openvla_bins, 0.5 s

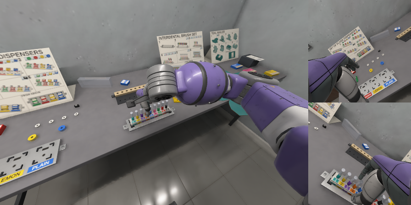R -40 31 445, 0 71 70, -43 -64 64, 25, tips 15 19 124, 15 75 125, 6 44 74, -10 41 66. L -439 80 87, 0 71 70, 43 63 -64, 96, tips 15 12 123, 21 -106 124, 4 -106 125, -13 -107 122. Base. Head -25 45. Camera 441, 0 -71 -70

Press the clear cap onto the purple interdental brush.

123 129 126 128 128 128 68 128 128 128 128 128 128 128 128 128 128 128 128 128 128 128 128 128 128 255 128 128 128 128 128 128 128 128 128 128 128 128 128 128 128 128 128
